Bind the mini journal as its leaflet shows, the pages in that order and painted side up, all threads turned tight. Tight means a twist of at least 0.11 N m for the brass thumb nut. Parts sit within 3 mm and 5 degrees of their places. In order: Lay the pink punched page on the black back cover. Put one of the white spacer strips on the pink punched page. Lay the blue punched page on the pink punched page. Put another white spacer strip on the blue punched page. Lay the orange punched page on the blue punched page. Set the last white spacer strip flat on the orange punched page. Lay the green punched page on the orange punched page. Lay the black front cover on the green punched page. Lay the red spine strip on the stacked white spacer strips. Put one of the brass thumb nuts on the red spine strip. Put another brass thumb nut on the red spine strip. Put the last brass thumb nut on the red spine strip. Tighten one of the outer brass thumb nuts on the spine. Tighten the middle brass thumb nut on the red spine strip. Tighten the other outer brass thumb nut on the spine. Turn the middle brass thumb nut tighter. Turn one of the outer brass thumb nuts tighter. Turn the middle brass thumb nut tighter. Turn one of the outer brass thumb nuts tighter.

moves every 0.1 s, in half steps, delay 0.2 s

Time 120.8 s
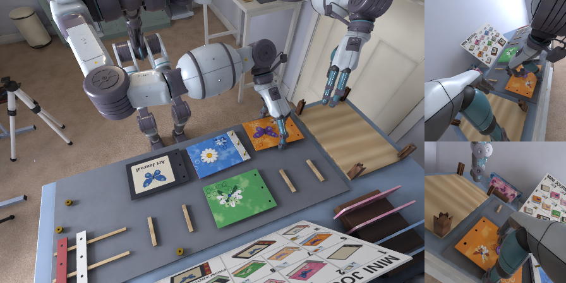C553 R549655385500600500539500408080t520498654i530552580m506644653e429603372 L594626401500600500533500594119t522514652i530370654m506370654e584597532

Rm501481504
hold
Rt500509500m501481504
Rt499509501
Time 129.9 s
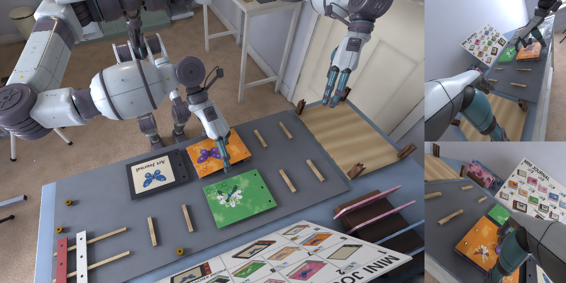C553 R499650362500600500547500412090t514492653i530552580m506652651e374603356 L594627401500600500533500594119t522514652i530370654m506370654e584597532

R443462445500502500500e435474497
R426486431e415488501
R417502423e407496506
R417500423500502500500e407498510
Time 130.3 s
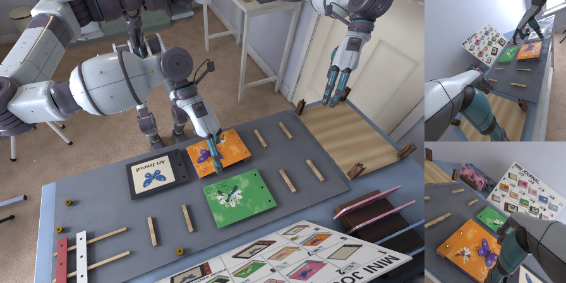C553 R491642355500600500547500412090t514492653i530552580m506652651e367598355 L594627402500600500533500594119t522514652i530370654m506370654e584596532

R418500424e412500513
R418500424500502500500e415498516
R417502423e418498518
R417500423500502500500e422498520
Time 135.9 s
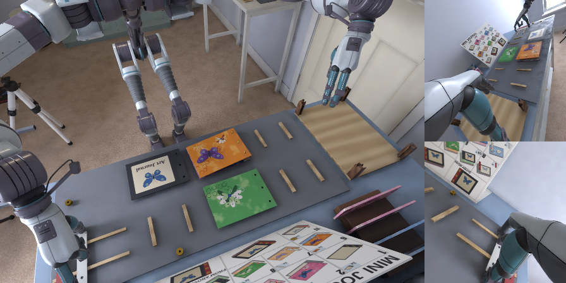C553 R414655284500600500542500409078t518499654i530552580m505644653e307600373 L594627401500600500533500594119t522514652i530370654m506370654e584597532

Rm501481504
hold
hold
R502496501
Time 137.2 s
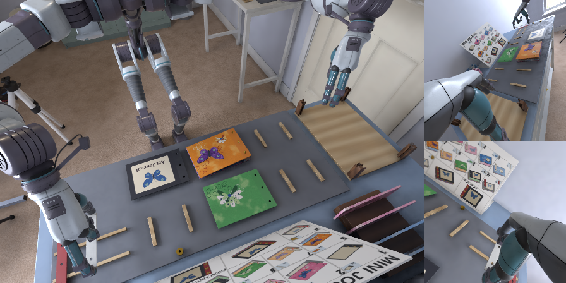C553 R425642293500600500542500409078t521499653i530552580m506643653e311596370 L594627401500600500533500594119t522514652i530370654m506370654e584596532

R582500569502498501500e549506477
R583498567e554502476
R582500569e556504477
R583500570500498500500e560504478
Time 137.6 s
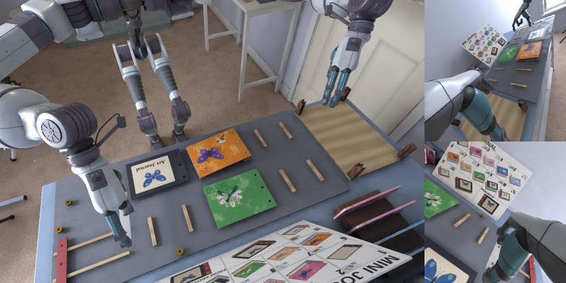C553 R442642308500600500543500410078t521499653i530552580m506643653e319597366 L594626401500600500533500594119t522514652i530370654m506370654e584597532

R581500570e565504478
R581500570e572502478
R582500569500498500500e574500479
R583500570e580502481
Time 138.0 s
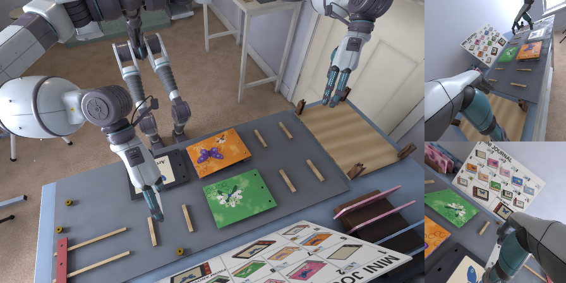C553 R459642322500600500544500410078t521499653i530552580m506643653e332597361 L594627401500600500533500594119t522514652i530370654m506370654e584596532

R582502569e583500483
R582500569
R582500569500498500500
R581500570e591504493
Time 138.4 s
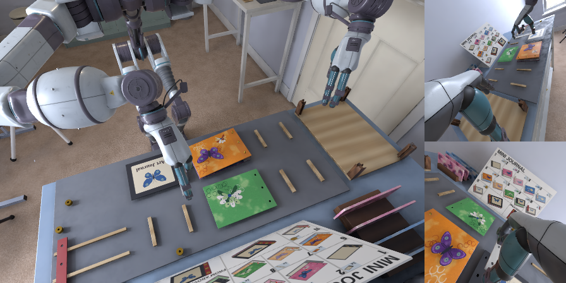C553 R476642337500600500544500410078t521499653i530552580m506643653e348597357 L594627401500600500533500594119t522514652i530370654m506370654e584597532

R582500569e592498496
R582500569e594498500
R582500569500498500500e596500504
R579502569e594500507
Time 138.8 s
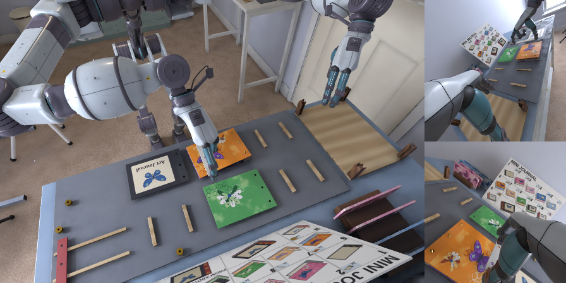C553 R493642351500600500545500411078t521499653i530552580m506643653e367598355 L594627401500600500533500594119t522514652i530370654m506370654e584597532

R568506560e583500509
R556512547
R531520525
R511524509
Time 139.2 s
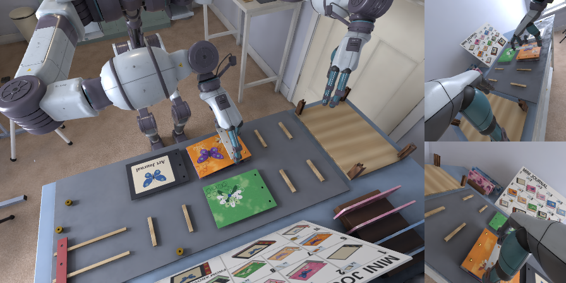C553 R510643365500600500546500411078t521499653i530552580m506643653e386598357 L594627401500600500533500594119t522514652i530370654m506370654e584597532

R499516502
hold
R500502500
hold
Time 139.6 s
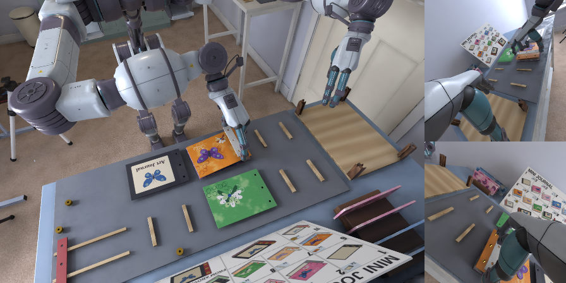C553 R514646369500600500546500411078t521499653i530552580m506643653e391601358 L594627401500600500533500594119t522514652i530370654m506370654e584597532

hold
hold
hold
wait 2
R502500501
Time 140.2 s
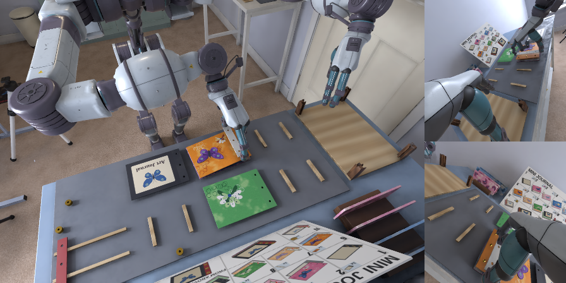C553 R514647369500600500546500411078t521499653i530552580m506643653e391601358 L594627401500600500533500594119t522514652i530370654m506370654e584597532

R506500502500498500500
R509502504500496500500
R509502504500496500500
R509502504500496500500
R511502502
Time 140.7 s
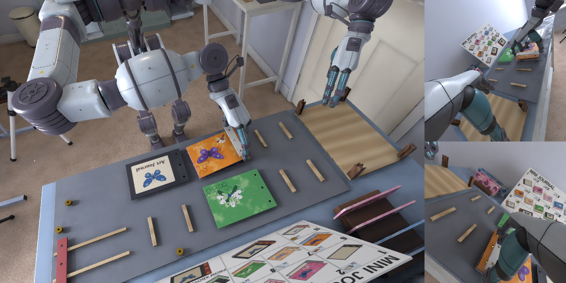C553 R515647369500600500547500412078t521499653i530552580m506643653e392601358 L594627401500600500533500594119t522514652i530370654m506370654e584597532

R511502502500498500500
R509502504500496500500
R508504503
R503506502
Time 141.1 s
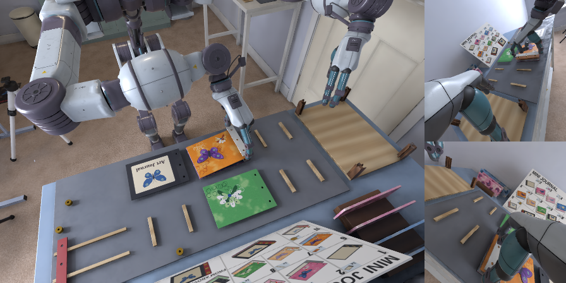C553 R517647370500600500549500413078t521499653i530552580m506643653e393601358 L594627401500600500533500594119t522514652i530370654m506370654e584597532

R500508500
R500508500
R500508500
R500506500
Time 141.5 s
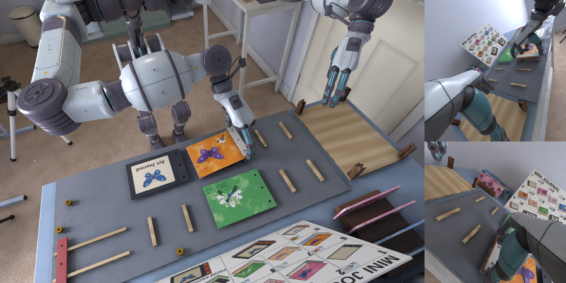C553 R518649370500600500550500413078t521499653i530552580m506643653e394602358 L594627401500600500533500594119t522514652i530370654m506370654e584597532

R500508500
R500510500e498498499
R500512500
R500510500
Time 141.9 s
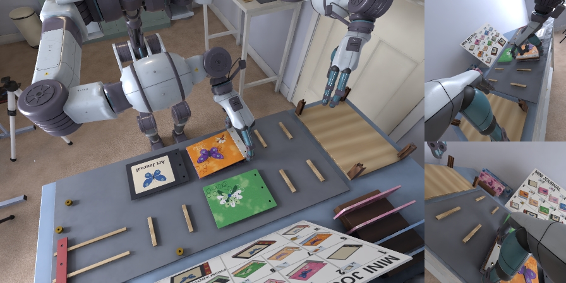C553 R518650370500600500550500413078t521499653i530552580m506643653e394603359 L594627401500600500533500594119t522514652i530370654m506370654e584597532

R500512500
R500500500500500500500
hold
hold
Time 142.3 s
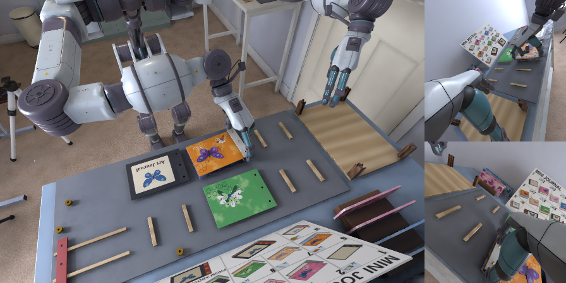C553 R518652370500600500550500413076t521500653i530552580m506641653e394603359 L594626401500600500533500594119t522514652i530370654m506370654e584597532

hold
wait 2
Rm500497501
R500502500m500495501
R500506500m501492501
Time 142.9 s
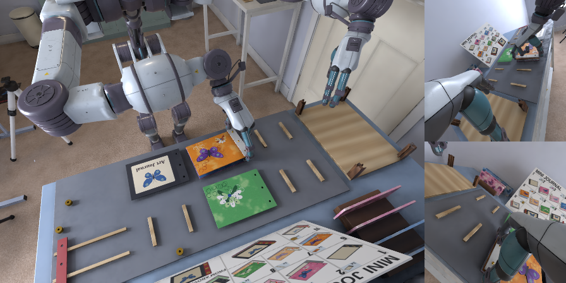C553 R518651370500600500550500413076t521500653i530552580m506641653e394603359 L594627401500600500533500594119t522514652i530370654m506370654e584597532

R500508500m502486503
R500510500m502482505
R500514500m502481505
R500498500
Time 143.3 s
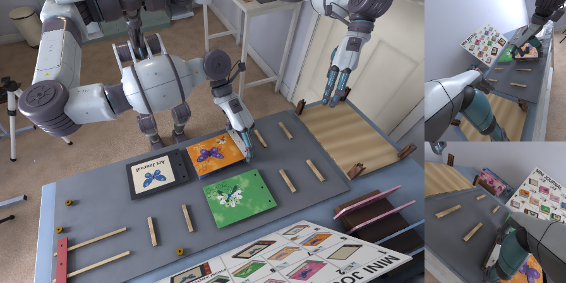C553 R518652370500600500550500413075t522503654i530552580m506645651e394604359 L594626401500600500533500594119t522514652i530370654m506370654e584597532

Rm502481504
Rm502481504
R500502500500500500500m501481504
Rm500481504
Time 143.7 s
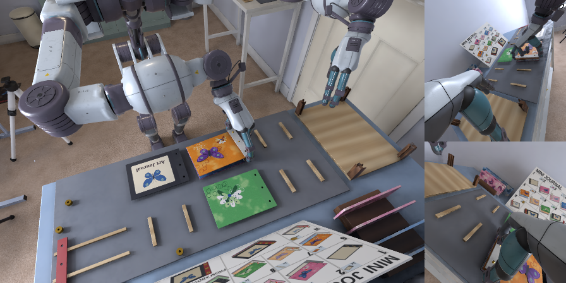C553 R518652370500600500550500413075t522501653i530552580m507642653e394604359 L594627401500600500533500594119t522514652i530370654m506370654e584597532

Rm499481504
Rt496497501m500501501
R499498502t497505503m502508499
Rt496505503m503512497
Rt497504501m503515494
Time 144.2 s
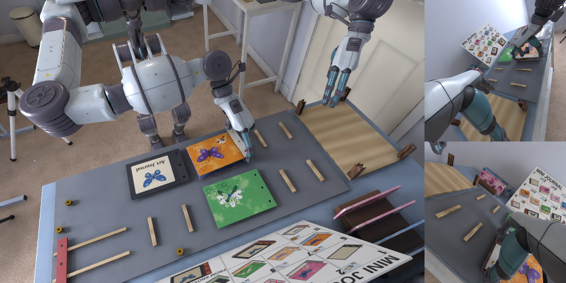C553 R518652370500600500550500413079t520498654i530552580m506643653e394604359 L594627401500600500533500594119t522514652i530370654m506370654e584597532

R501502498t496489496m501507497
R501502498t497477492m499499500
Rt498474491m498494502
Rt500493499m498495502
